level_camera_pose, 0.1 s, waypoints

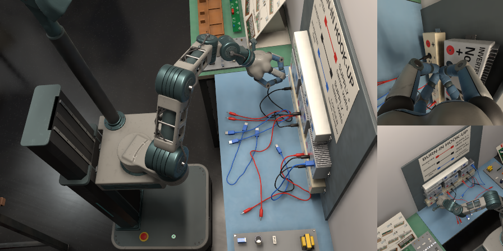R 157 1189 837, 71 70 -2, 47 -51 -72, 5, tips 0 -15 154, 8 0 150, 0 9 151, -12 0 153. Base. Camera 1377, -14 87 48, 99 16 0
R539797459571570498547449428005t500500500i500500500m500500500r500500500 B500500500

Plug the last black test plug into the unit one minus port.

R540798459572570498547449428001t500507497i495500497m500494497r510500494
